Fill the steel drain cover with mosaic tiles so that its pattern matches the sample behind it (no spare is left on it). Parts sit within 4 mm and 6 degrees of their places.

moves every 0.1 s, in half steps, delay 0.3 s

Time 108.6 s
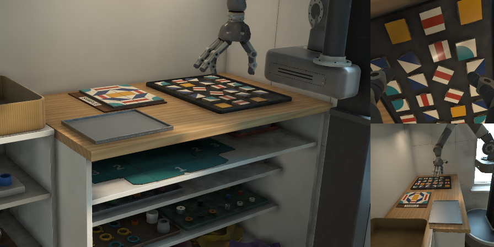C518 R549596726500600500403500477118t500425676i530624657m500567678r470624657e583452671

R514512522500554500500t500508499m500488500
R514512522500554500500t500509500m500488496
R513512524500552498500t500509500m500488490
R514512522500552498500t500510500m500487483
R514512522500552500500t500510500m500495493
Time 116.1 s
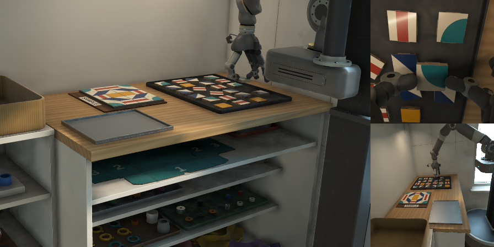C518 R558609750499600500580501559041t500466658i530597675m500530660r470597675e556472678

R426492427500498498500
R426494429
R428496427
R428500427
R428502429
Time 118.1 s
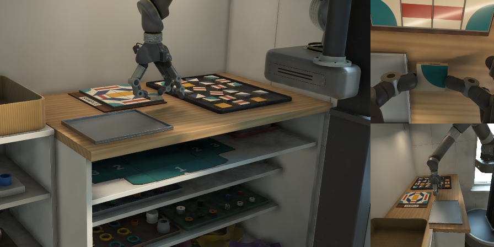C518 R476611671503600501579497561041t500466658i530594676m500530660r470594676e526474619

R469516470
R480514482
R491510491
R496506498
R498502498
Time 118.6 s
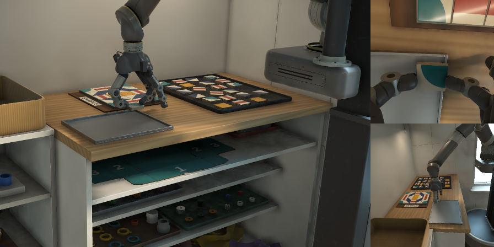C518 R466615660503600502579496562041t500466658i530594676m500530660r470594676e522481613

hold
hold
hold
R502504502
R502508504
R502512502
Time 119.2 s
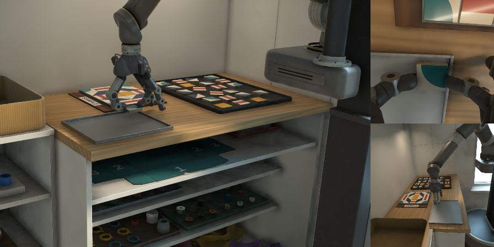C518 R465617659503600502579496562041t500466658i530594676m500530660r470594676e521482613

R502512500
R500510500
R500508502
R499504506
R501500508
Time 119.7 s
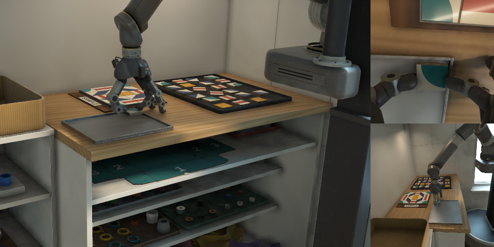C518 R465620660503600502579496562041t500466658i530594676m500530660r470594676e520484613

hold
R502500502498500502500
hold
hold
R500500500500500500500t500506498m500491497
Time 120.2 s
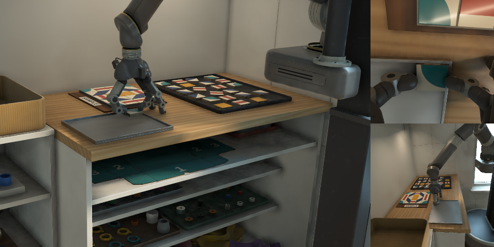C518 R465620661503600502579497562041t500466658i530595676m500530660r470595676e520484615

Rt500502499m500497499
Rt500499500m500501500
Rt500497500m500502500
Rt500496500m500504500
Rm500504500
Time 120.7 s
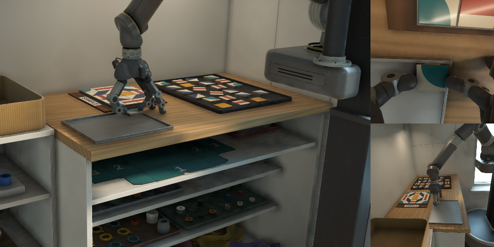C518 R465620661503600502579497562041t500466658i530595676m500530661r470595676e520484614

Rm500503500
R500498500
R500494500
R500490502
R502484502i500514493r500514493
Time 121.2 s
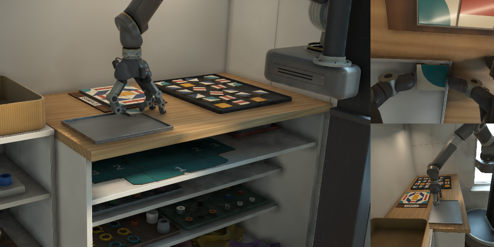C518 R465620661503600502579497562049t500462658i530595676m500534661r470594676e520484615

R509478507t500501500i500517491r500517491
R519474512500498500500i500517490r500517490
R535472526i500516489r500516489
R552474540500496500500i500513490r500513490
R572476557498494500500i500509492r500509492
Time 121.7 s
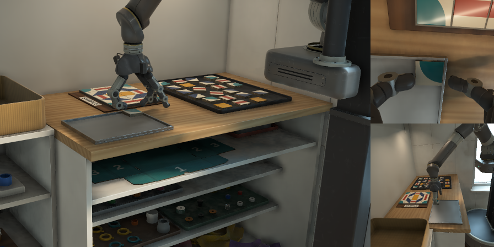C518 R467615663502600502578497562049t500462658i530610668m500535661r470610668e523480615

R587478567498494500500i500505496r500505496
R592480571500494500500
R593484569500492500500
R593488569498492500500
R593492569498494500500e530476550
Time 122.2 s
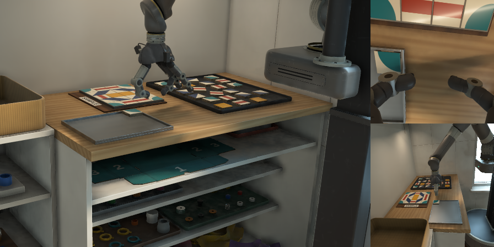C518 R485609676502600501576498565049t500463658i530624657m500535661r470624657e529471623

R592496571500494500500
R593498569500494500500
R592500571500494500500
R592500571500494500500
R593506569498494500500
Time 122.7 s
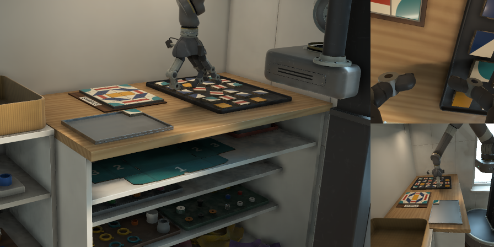C518 R513607697501600500570499571049t500463658i530624657m500535661r470624657e541461641

R591510569498494500500
R592512571500494500500
R591514569500494500500
R585516564500494500500
R578518560500494500500
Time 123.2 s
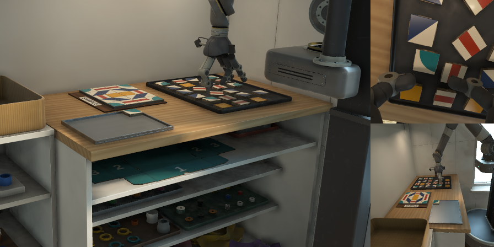C518 R539608717500600499566501575049t500463658i530624657m500535661r470624657e551461658

R561516547500496500500
R546516536500496500500
R531514524
R518512514
R509508505
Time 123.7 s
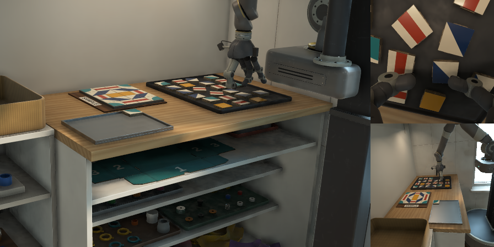C518 R558613731499600498561502579049t500463658i530624657m500535661r470624657e559465673

R504506502
hold
hold
hold
R498508498
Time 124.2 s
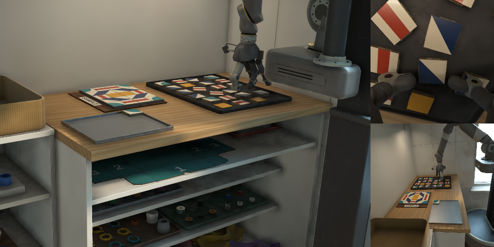C518 R561615733500600499561501579049t500463658i530624657m500535661r470624657e560467676

R498516498
R500520500502500500500
R500520500
R500516498
R500510500
Rr500501499
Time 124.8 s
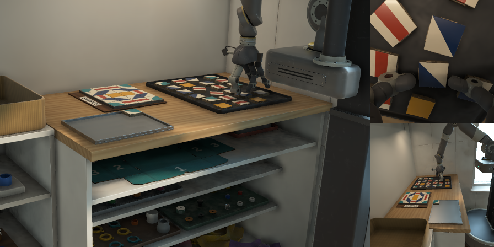C518 R561619733500600499561501579049t500463658i530624657m500535661r470624657e560469678

Rr500501499
Rr500501499
hold
Rt500504500m500496500r500499500
Rt500505500r500499501
Rm500496499
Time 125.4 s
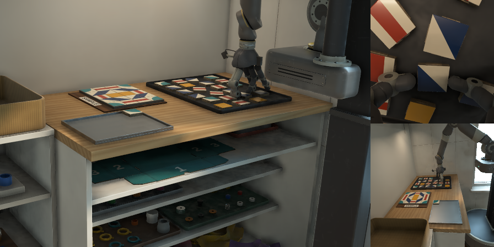C518 R561621733500600500561500579049t500463658i530624657m500535661r470626656e559469678

Rt500498500m500494499
Rt500499500m500495498r500498502
Rt500501500i500497503m500495498r500496503
Rt500503498i500495504m500496498r500495505
Ri500495505m500497499r500494505
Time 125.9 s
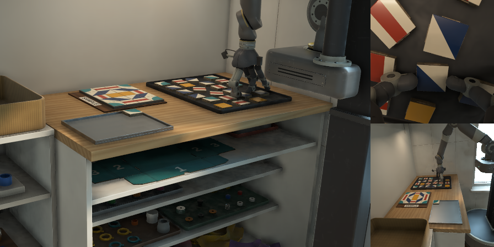C518 R561621733500600500561500579042t500464658i530624657m500530660r470625657e559469678

Ri500495504r500492506
Ri500494505m500496499r500492506
Rt500504499i500493505m500495499r500492506
Ri500494504m500494498
R500500500t500505498i500495503m500493498
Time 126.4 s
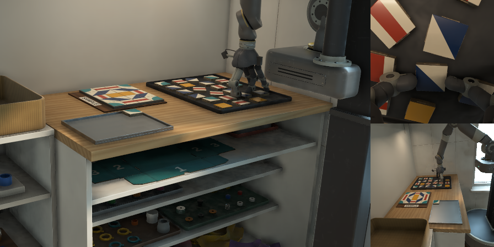C518 R561620733500600500561500579041t500465658i530617663m500529660r470619662e559469678

Ri500493504m500492497r500492506
R498500498t500506498i500492505
R498500498i500492505m500491497r500492506
R498500498i500492505r500492506
R498496498i500492505r500492505
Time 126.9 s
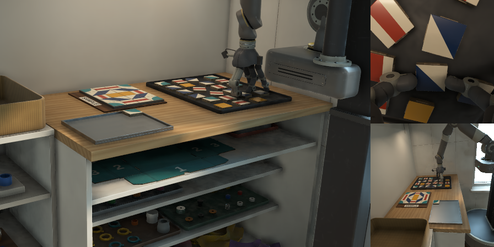C518 R561620733501600501561499579041t500465658i530608669m500529660r470617664e559469678

R498494498r500492505
R498488500m500490496r500492505
R500482500r500492505
R500478500t500506497r500492504
R500476498
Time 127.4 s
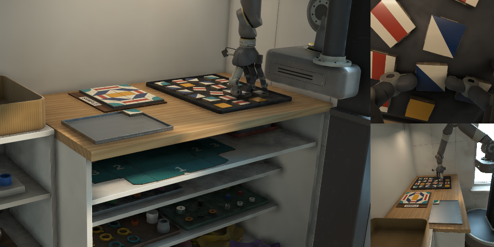C518 R561618733500600500561500579041t500465658i530601674m500529660r470607670e560468677

R493474493
R483474488r500496502
R469474476500502500500
R452476464500504498500
R435480450500504498500
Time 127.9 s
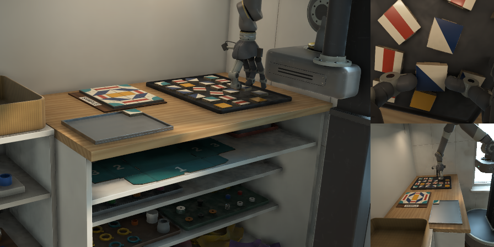C518 R560612732499600500561501579041t500465658i530599675m500529660r470599674e561465674

R421482438502504498500
R417486436502506498500
R415488436500506498500
R417494434500506498500
R417496436502506498500
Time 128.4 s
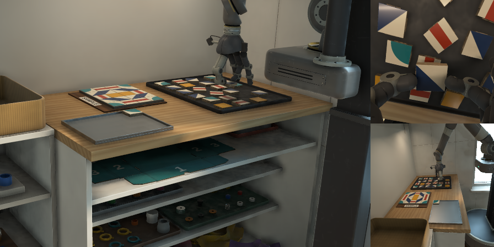C518 R540606718501600501565499576041t500465658i530599675m500529660r470595676e552459657

R415500434502506498500
R415502436
R417502436500504500500
R417500436500506500500
R417502434502506498500
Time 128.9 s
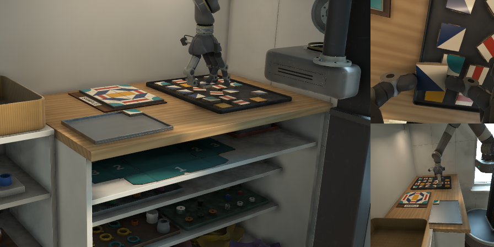C518 R517605700503600503569496572041t500465658i530599675m500529660r470595676e542460641

R415502436502506498500
R415504436500506500500
R415506436500504500500
R417510436502504500500e466536446
R417514436502506500500e466542446
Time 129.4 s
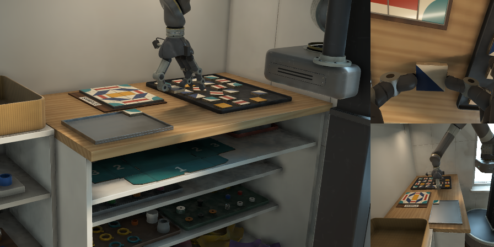C518 R493606682504600504573494568041t500465658i530599675m500529660r470595676e533466625

R417516436500506498500e469546454
R419518436500504498500e470548462
R422520440502504500500e472546466
R430520445502504500500
R445520457500504500500
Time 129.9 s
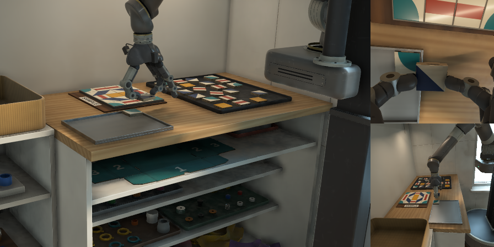C518 R470610664507600504576492564041t500465658i530599675m500529660r470595676e524478612

R460520467
R472516479500502502500
R483512488
R493508495
R496504500
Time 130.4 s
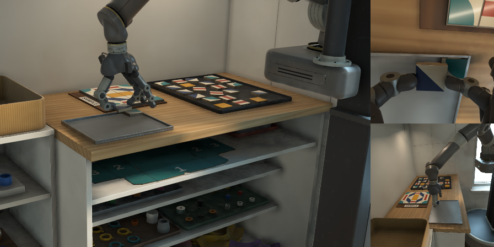C518 R456615653508600505578491561041t500465658i530599675m500529660r470595676e518489606

R500502500
hold
hold
hold
R502500502500502498500
